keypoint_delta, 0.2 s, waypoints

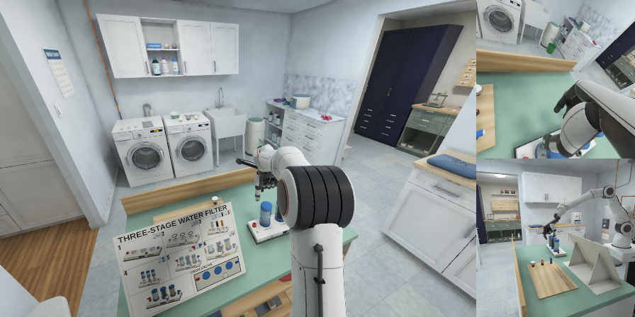R 112 604 739, -10 99 -7, 39 10 92, 37, tips 21 26 176, 22 107 178, 9 62 106, -14 57 94, -30 55 85. Base. Camera 1644, 0 48 88, 100 0 0

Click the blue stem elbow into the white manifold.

R468517500504499488490501502t500500500i500501500m500500500r500500501l500500500 B500500500
